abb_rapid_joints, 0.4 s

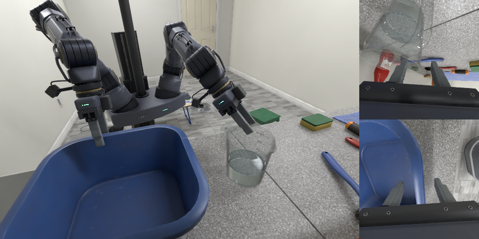R joints 8 26 9 82 -30 63 -63, 550 -302 146, 20 -6 -98, -93 29 -21, 62. L joints -33 65 -29 44 -29 54 67, 747 70 143, 59 32 -74, -55 83 -8, 48. Torso joints 490. Camera 1020 -298 423, -76 41 -51, 51 86 -7
T_ROB_R: MoveAbsJ [7.9,25.5,8.8,82.0,-30.2,63.2,-63.5], vmax, fine, tool0;
T_ROB_R: g_MoveTo 62.0;
T_ROB_L: MoveAbsJ [-33.3,65.5,-28.9,43.8,-29.1,54.0,67.5], vmax, fine, tool0;
T_ROB_L: g_MoveTo 47.9;
Set_torso [490.0];

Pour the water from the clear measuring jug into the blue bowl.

T_ROB_R: MoveAbsJ [1.4,23.5,9.8,74.9,-28.3,74.1,-54.9], vmax, fine, tool0;
T_ROB_L: MoveAbsJ [-42.3,50.7,-32.7,64.7,-32.4,50.5,70.6], vmax, fine, tool0;
